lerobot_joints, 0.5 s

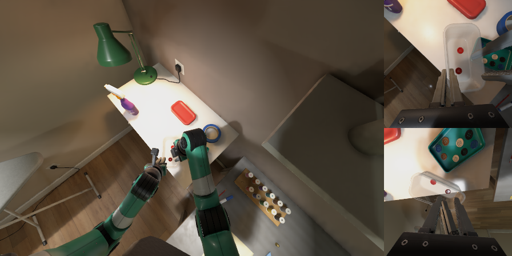R joints -36 37 77 -158 111 87, 308 131 137, -18 30 -94, -69 -72 -10, 31. L joints -18 -13 134 162 102 36, 270 189 96, 39 19 -90, 42 -91 -1, 6. Torso joints 556. Base. Camera 251 22 737, 33 14 -93, 40 -92 0
{"right_j1.pos": -36.3, "right_j2.pos": 36.8, "right_j3.pos": 77.3, "right_j4.pos": -158.4, "right_j5.pos": 110.7, "right_j6.pos": 87.2, "right_grip.pos": 39, "left_j1.pos": -18.3, "left_j2.pos": -12.7, "left_j3.pos": 134.4, "left_j4.pos": 161.7, "left_j5.pos": 101.8, "left_j6.pos": 35.7, "left_grip.pos": 8, "t1.pos": 556.2, "forward.pos": 0.0, "left.pos": 0.0, "turn_left.pos": 0.0}

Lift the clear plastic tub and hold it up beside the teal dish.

{"right_j1.pos": -38.3, "right_j2.pos": 36.5, "right_j3.pos": 74.7, "right_j4.pos": -159.4, "right_j5.pos": 107.9, "right_j6.pos": 83.8, "right_grip.pos": 39, "left_j1.pos": -18.3, "left_j2.pos": -13.0, "left_j3.pos": 134.5, "left_j4.pos": 161.8, "left_j5.pos": 101.6, "left_j6.pos": 35.8, "left_grip.pos": 0, "t1.pos": 556.2, "forward.pos": -0.1, "left.pos": 0.1, "turn_left.pos": 0.0}
